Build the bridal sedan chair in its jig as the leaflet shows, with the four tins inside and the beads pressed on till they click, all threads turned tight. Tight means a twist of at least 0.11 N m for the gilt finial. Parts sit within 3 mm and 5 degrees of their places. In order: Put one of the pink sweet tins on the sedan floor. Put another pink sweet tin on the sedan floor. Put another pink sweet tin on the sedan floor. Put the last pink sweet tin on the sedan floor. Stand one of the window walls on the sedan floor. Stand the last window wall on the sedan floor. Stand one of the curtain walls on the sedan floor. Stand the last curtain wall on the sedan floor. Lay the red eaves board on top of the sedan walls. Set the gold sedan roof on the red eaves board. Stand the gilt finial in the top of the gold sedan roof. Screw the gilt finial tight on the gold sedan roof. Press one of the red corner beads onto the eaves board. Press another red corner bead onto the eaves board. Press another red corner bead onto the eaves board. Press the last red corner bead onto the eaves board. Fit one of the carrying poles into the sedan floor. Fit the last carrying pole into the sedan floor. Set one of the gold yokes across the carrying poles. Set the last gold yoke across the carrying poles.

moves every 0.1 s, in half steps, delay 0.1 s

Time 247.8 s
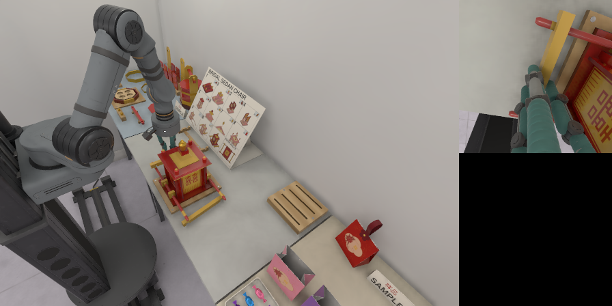C544 R449675422499600499600501507023e437547401

R500510500
hold
hold
hold
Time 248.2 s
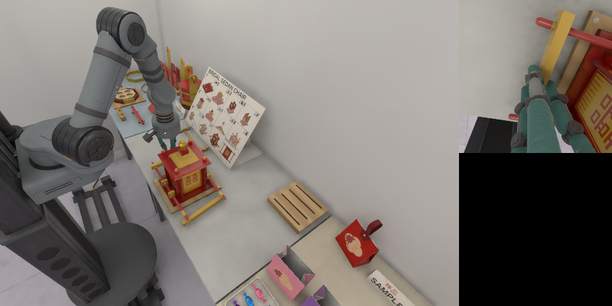C544 R449676422499600499600501507023e438548403

hold
R500500500500500500510
hold
hold
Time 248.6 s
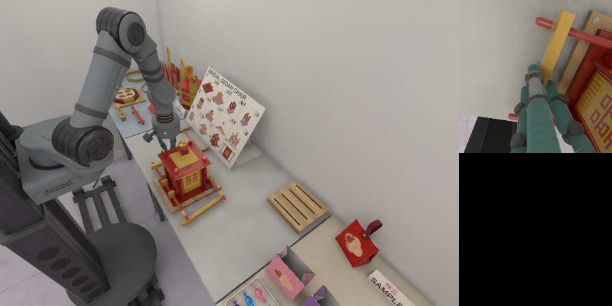C544 R449676422499600499600501507027e438548403

hold
hold
hold
R500476500500500500507
R500450500
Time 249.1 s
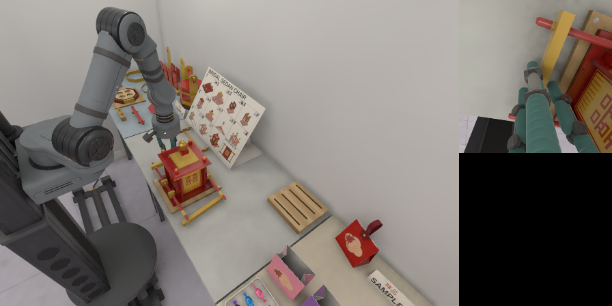C544 R449676422499600499600501507033e438548403

R500424500
R500408500
R500396500
R500394500
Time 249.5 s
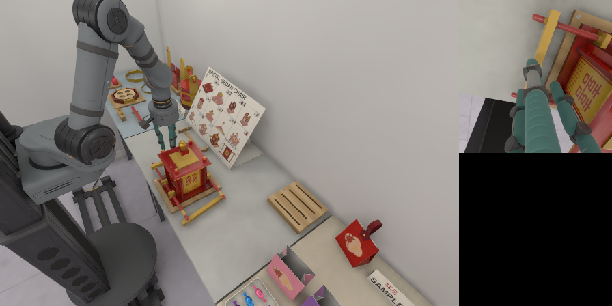C544 R449659422500600499600500507040e433539393

R500394500
R500394500
R500394500
R503398497
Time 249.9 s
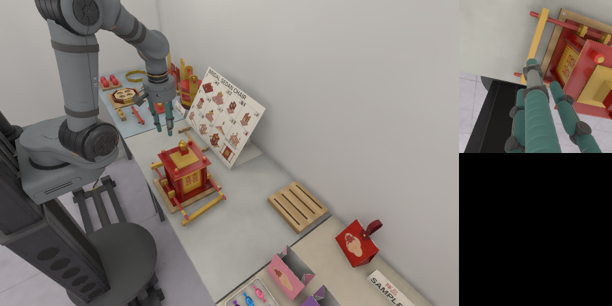C544 R449636422500600499600500507040e425531380

R514420479
R527446459497498501500
R544474435499496502500
R557492418500494500500
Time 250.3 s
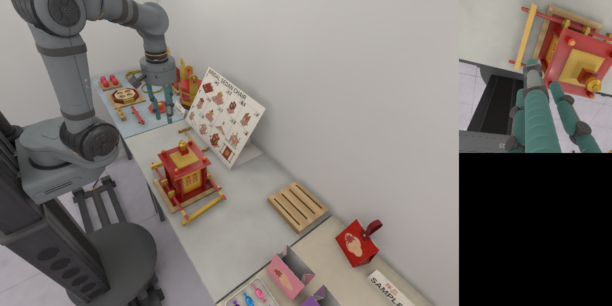C544 R453620416499600499600501508040e421529372

R561500411500494500500
R561500411498494499500
R561500411498496499500
R561500411499496497500
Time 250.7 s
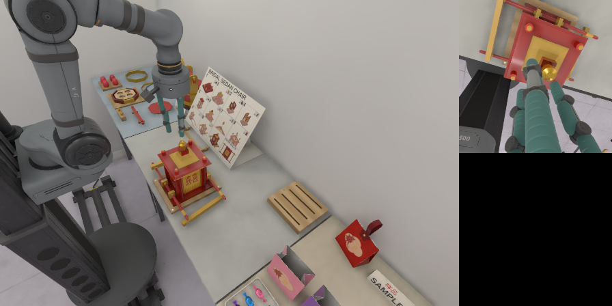C544 R466620398499600500599501513040e421529364

R559502411499494497500
R559508413499494497500
R556532420500494500500e534514476
R548556432e542518479
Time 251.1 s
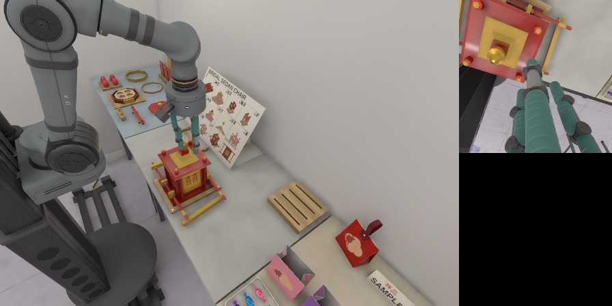C544 R478622379499600500599501517040e425530359

R532580452499498497500
R519596475
R508606488499498497500
R507608492
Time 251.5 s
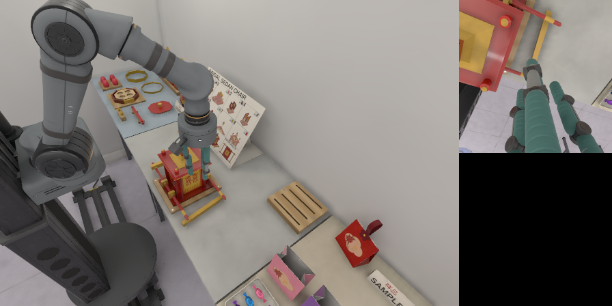C544 R484640370499600500598501518040e435535357

R505608493
R505606493
R504602495
R503594497
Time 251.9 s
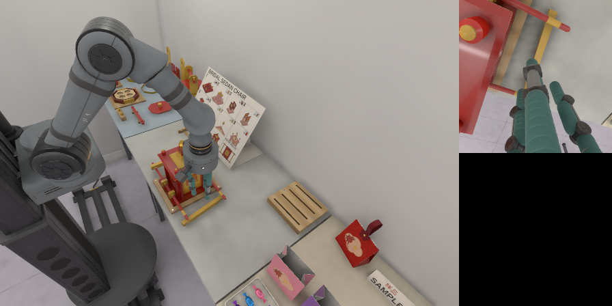C544 R486663367499600500598501519040e447542358

R503574499
R502550501e519536500
R500524500e508516501
Re502504501
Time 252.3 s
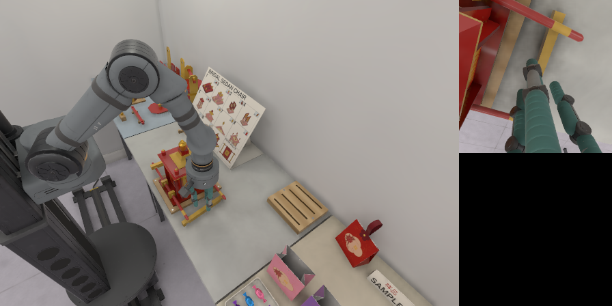C544 R486677367499600500598501519040e457552359

hold
hold
hold
hold
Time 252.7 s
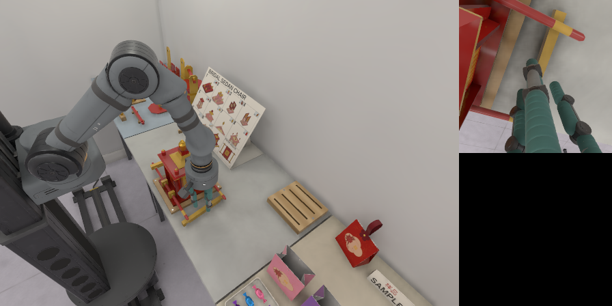C544 R486677367500600500598500519040e457552359

R499516502
R499530502500498500500
R500534500
R500528500
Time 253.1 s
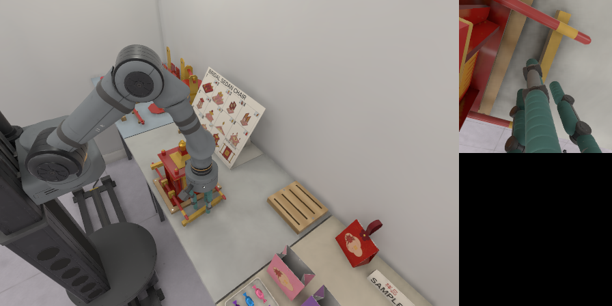C544 R486681367499600500598501520040e459554360

R500516500
hold
hold
R500500500500500500478
hold
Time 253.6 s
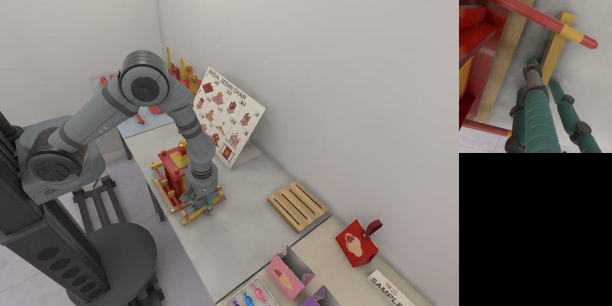C544 R486684367500600500598500520040e461557361

hold
hold
hold
hold
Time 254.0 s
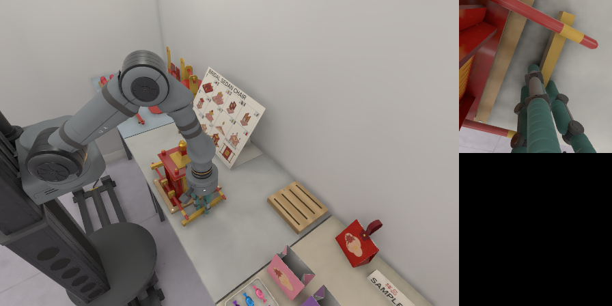C544 R486684367500600500598500520024e461557361

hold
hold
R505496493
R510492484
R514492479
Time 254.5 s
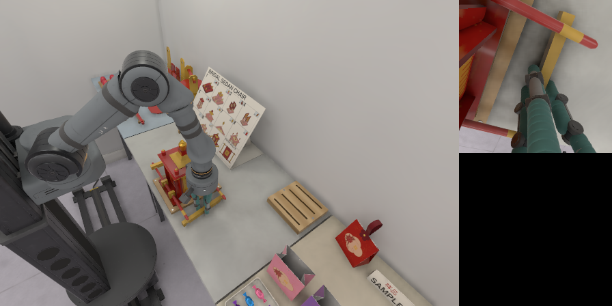C544 R486684367500600500598500520023e461557360

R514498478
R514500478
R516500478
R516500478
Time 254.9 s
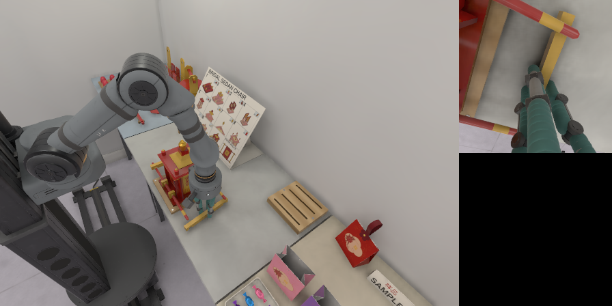C544 R489683362499600500598501520023e461557357

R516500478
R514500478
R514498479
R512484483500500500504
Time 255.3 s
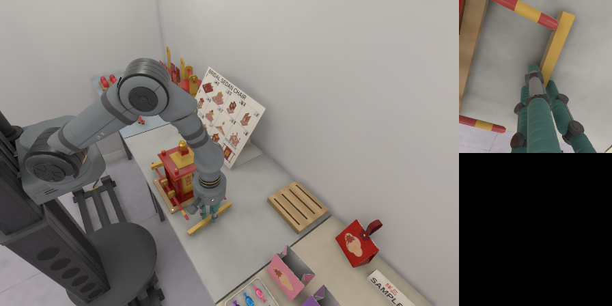C544 R493683357499600500598501520024e463558353

R508468488
R504450495
R499442504498502499500
R486450522498506499500
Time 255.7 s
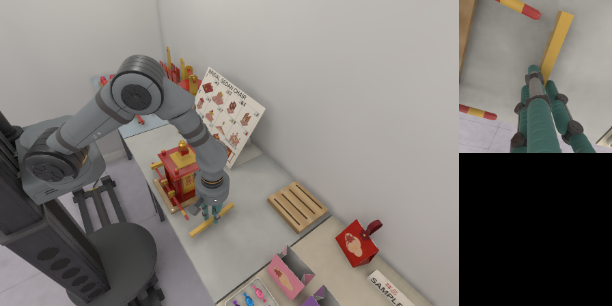C544 R495677355500600500598500520023e460555351

R472466543499510502500
R462482559499514502500
R459494562502516501500
R469510544502512501500
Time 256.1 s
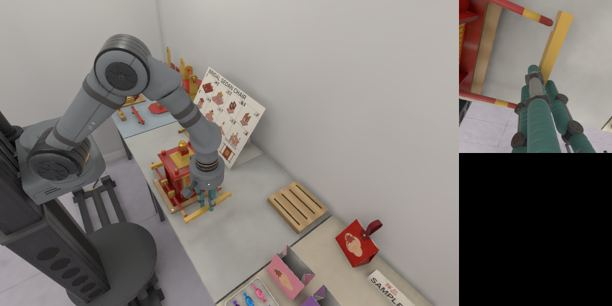C544 R489669362500600499599500513023e454548357

R484518522
R495516507
R499506502500500500500
hold
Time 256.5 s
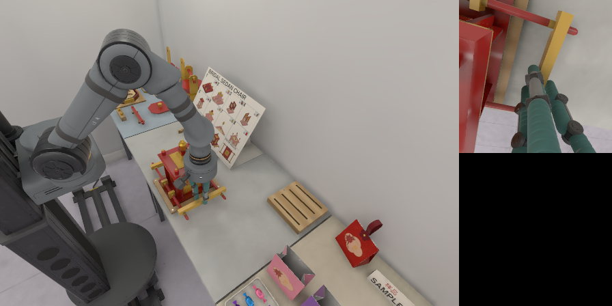C544 R485671369499600500600501508023e454548361

hold
R502504501
R503508503499500497500
R501512503
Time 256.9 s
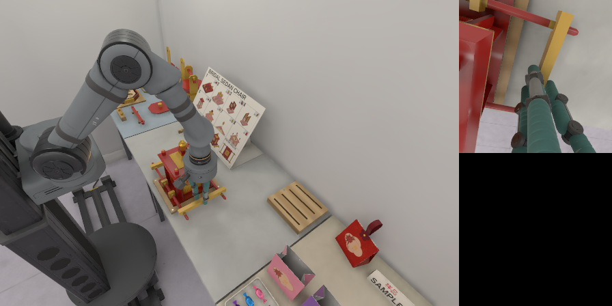C544 R485671369500600500600500508023e454548361

R499514502
R500516500
R501516498
hold
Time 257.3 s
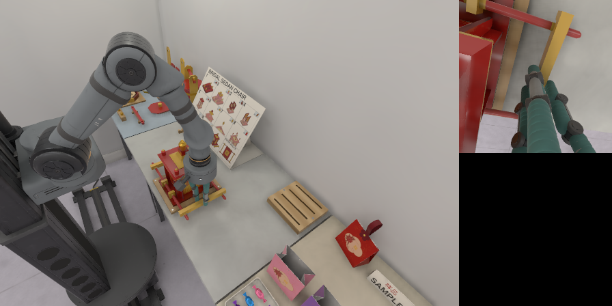C544 R485674369501600499600499507023e456550362

R500502500
hold
hold
hold
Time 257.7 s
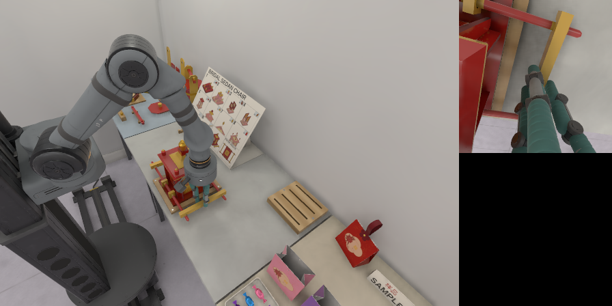C544 R485675369501600499600499507023e456550362

R500500500500500500510
hold
hold
hold
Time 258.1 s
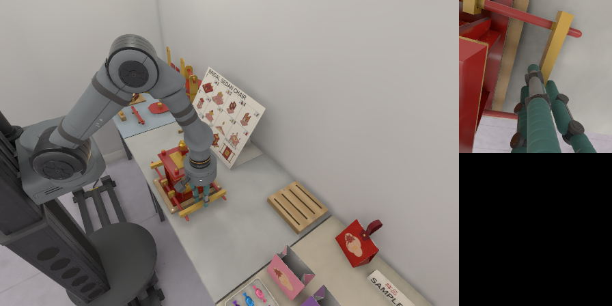C544 R485675369501600499600499507027e456550362

hold
hold
R501476498500500500527
R504450495
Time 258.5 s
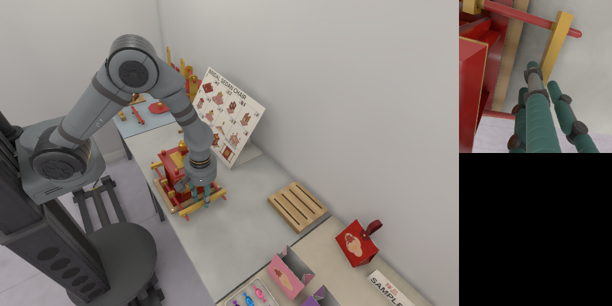C544 R485675369501600499600499507033e456550362

R512430485
R520424473
R525422464
R524424464
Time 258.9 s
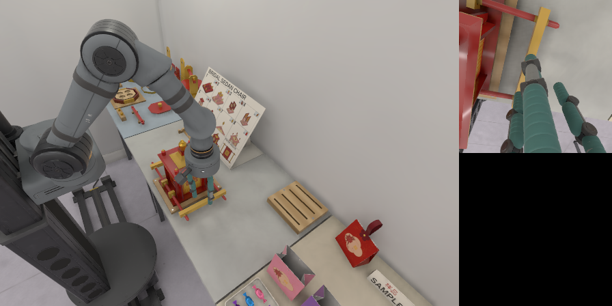C544 R489660365501600499600499508057e449543358

R519438471
R516456480
R510478489
hold
